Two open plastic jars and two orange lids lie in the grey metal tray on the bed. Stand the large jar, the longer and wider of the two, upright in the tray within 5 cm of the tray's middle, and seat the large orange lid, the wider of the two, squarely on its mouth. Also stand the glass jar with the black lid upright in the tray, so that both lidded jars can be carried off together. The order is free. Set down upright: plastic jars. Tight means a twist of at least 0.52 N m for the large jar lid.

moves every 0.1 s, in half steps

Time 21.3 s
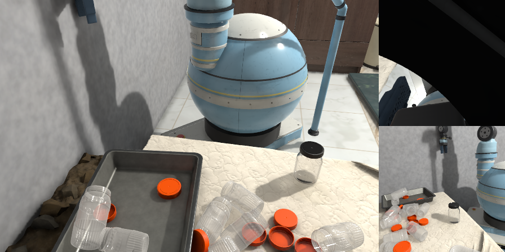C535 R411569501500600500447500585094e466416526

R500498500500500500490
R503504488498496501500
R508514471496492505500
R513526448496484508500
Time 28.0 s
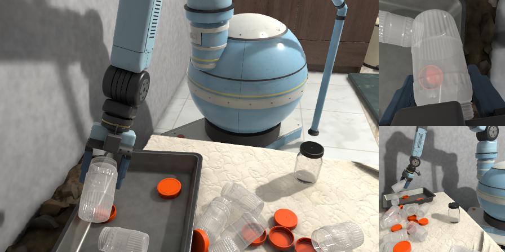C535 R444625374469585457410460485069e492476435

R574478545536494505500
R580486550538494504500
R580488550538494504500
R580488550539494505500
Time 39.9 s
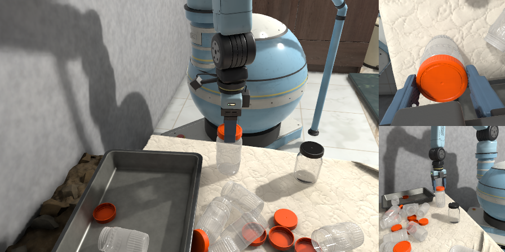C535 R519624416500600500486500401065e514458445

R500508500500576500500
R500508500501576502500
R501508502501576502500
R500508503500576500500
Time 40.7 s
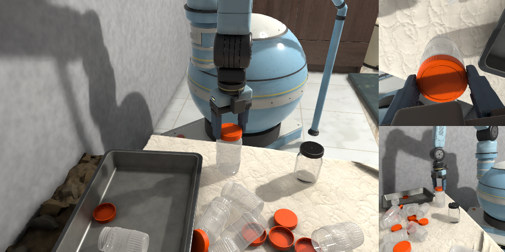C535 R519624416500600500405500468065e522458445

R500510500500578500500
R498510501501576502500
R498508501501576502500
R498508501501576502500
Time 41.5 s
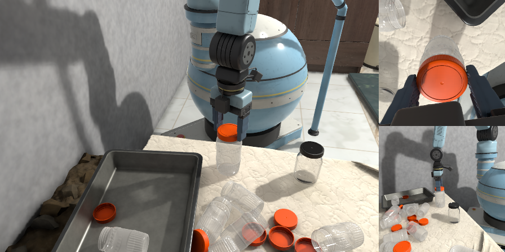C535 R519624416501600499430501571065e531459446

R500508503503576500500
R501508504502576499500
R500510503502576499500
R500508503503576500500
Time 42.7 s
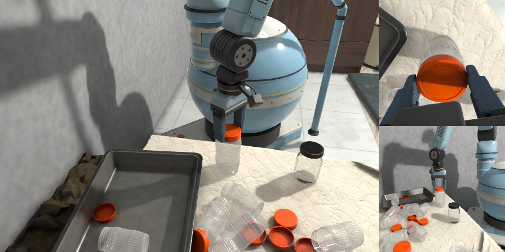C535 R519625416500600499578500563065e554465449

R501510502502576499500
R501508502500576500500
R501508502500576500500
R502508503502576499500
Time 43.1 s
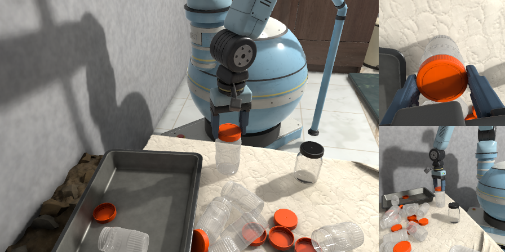C535 R519625416500600499599500513065e561468450

R501508502502576499500
R501508502500576500500
R501508502500576500500
R501510502500576500500
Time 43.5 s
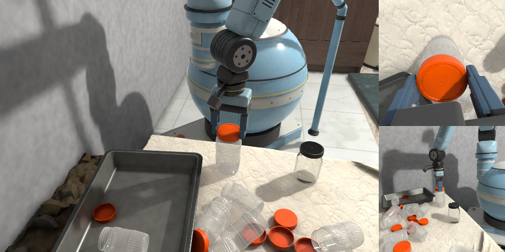C535 R519625416499600500591500459065e565471451

R501510502500560500500
R501508502500530500500
hold
hold
R501498502
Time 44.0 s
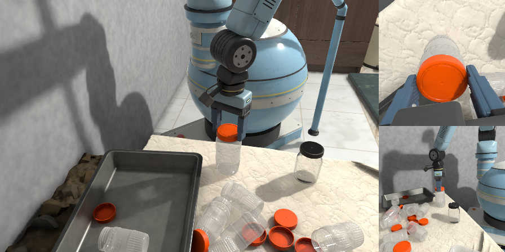C535 R519625416499600500581500442065e567472451

R503496500500502500510
R503496500500502500508
hold
hold
hold
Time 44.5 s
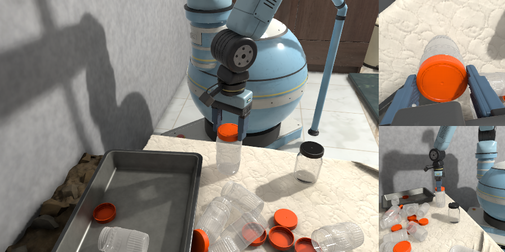C535 R519625416499600500581500441065e567472451

hold
hold
hold
R500494500
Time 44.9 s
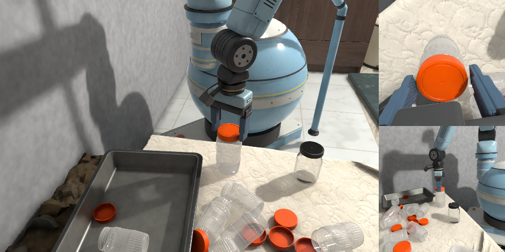C535 R519625416499600500581500441073e567472451

R501480502
R501468502500492500500
R501474502500452500500
R500490500500412500469e466476498
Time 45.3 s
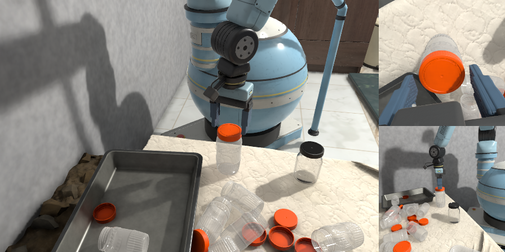C535 R520620416500600500592500462073e566467454

R500496500500392500500e456478491
R501498502502388499500e452478489
R500496500502388499500e447478490
R500498500500388500500e444478489
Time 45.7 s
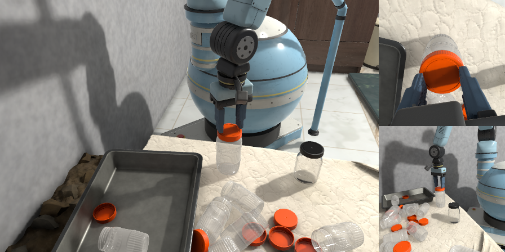C535 R520620416500600500591500542043e556462452

R500498500499388498500e440478490
R501498502499388498500
R501498502500388500500
R500496500500388500500
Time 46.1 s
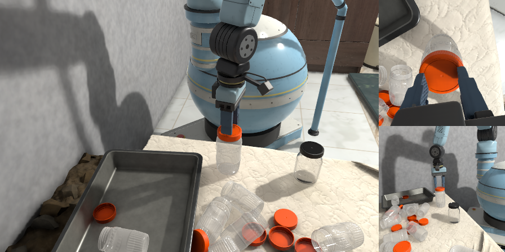C535 R520620417500600500530500595042e543458450

R500498500502388499500
R500498500500388500500
R501496502500388500500
R500496500500390500500
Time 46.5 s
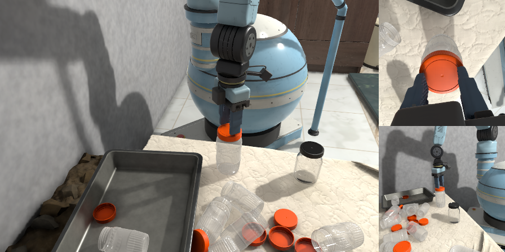C535 R520620417500600500449500586042e532455449

R500498500502390499500
R501498502502388499500
R501498502500388500500
R500498500500390500500
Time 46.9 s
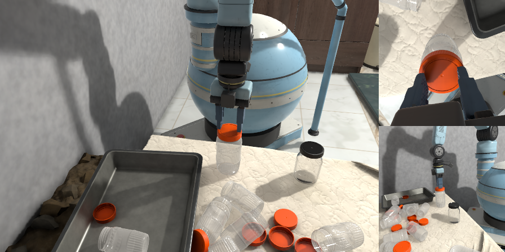C535 R520620417500600500402500520042e523455448

R500498500500390500500
R500498500500388500500
R500498500500388500500
R500496500500388500500
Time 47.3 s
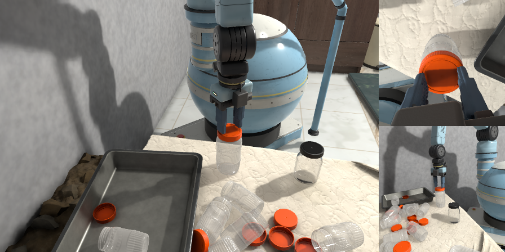C535 R520620416500600500419500441042e516455447

R500496500500390500500
R500498500500390500500
R500498500502388499500
R501498502500388500500e463504498
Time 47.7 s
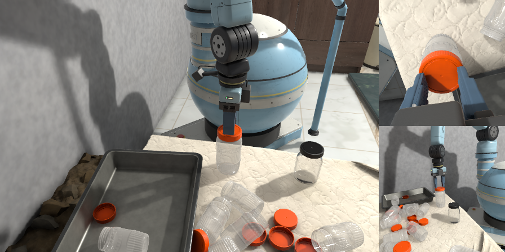C535 R519620416500600500490500401042e508455447

R498498501500390500500e466504498
R501498502500396500500
R499498498500436500500
R501498502500476500500
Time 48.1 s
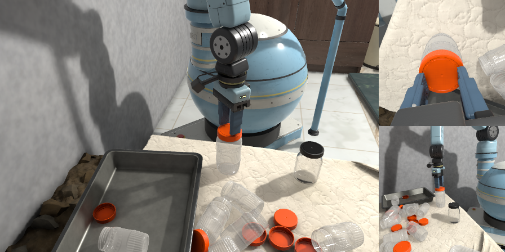C535 R519620416499600500548500412042e501456447

hold
hold
R502498499
R502510499
R500522500
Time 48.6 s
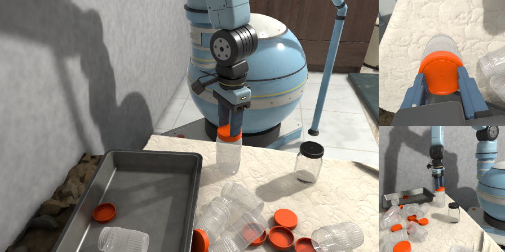C535 R520622416499600500548500412042e501457446

R500532500
R500538500500506500500
R500538500500532500500
R498536501500560500500
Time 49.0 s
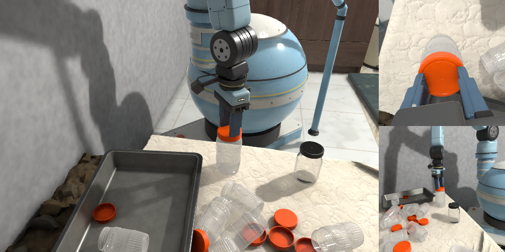C535 R520622416500600500534500406042e503457445

R500532500500574500500
R500532500500576500500
R500534500500576500500
R500534500500578500500
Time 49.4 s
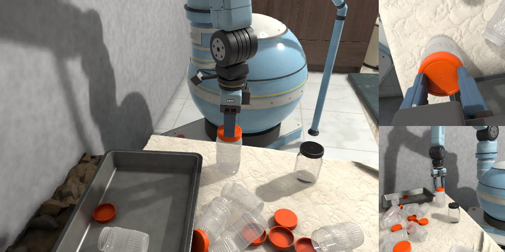C535 R519622416500600500480500402042e508457446

R500534500500578500500
R500534500500576500500
R500534500500576500500
R500534500500576500500
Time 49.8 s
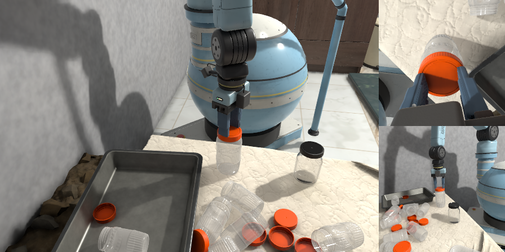C535 R519622417500600500431500427042e513456446

R500534500500578500500
R500532500500578500500
R500532500501576502500
R500534500500576500500
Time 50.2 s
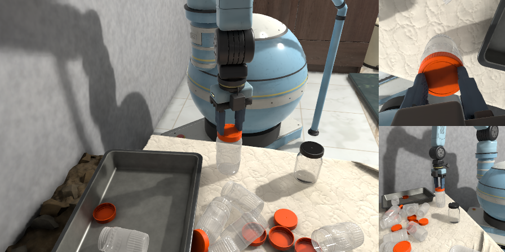C535 R519622417500600500403500474042e518456446

R500534500500576500500
R500534500500578500500
R500532500500578500500
R500534500500576500500
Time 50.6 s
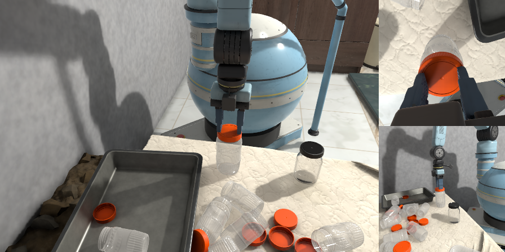C535 R520622417500600500403500523042e522456446

R500534500500576500500
R500534500500576500500
R500534500500576500500
R500534500500576500500
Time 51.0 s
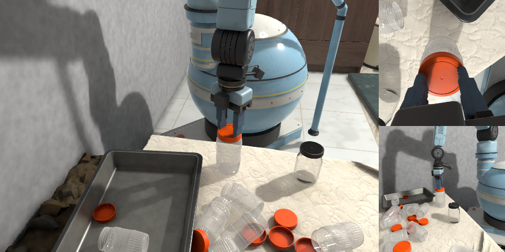C535 R520622417500600500429500571042e527457447

R500534500500578500500
R500534500500578500500
R500532500500576500500
R500534500500576500500
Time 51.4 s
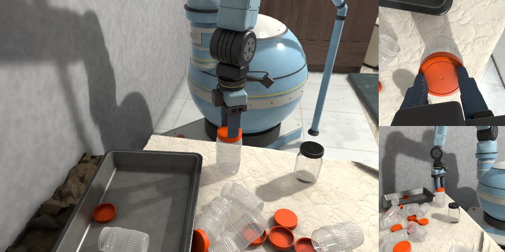C535 R520622417500600500484500599042e533458447

R500534500500576500500
R500534500500576500500
R500534500500576500500
R498534501500578500500
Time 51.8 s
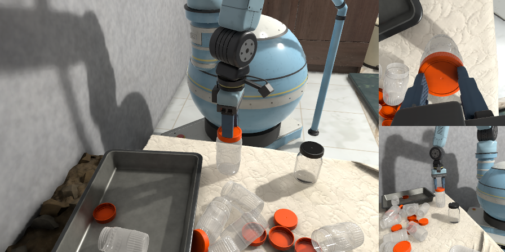C535 R520623416500600500538500592042e540459448

R498534501500578500500
R498534501500576500500
R498534501500574500500
R501534502500558500500
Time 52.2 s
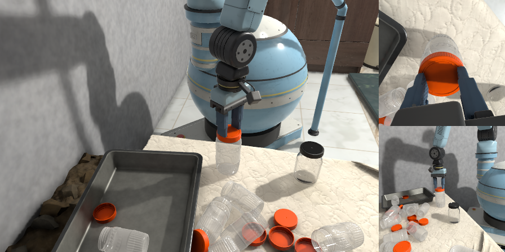C535 R519623416500600499579500561042e547461449

R501534502502540499500
R501534502502530499500
R500500500500492500500
hold
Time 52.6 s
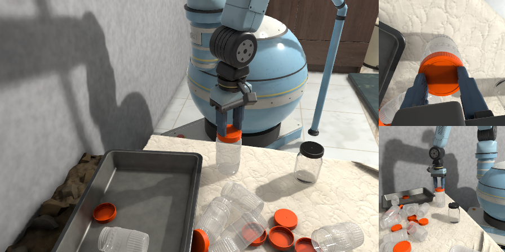C535 R519622416500600499582500557042e550462449

hold
hold
hold
R500494500
R500486500
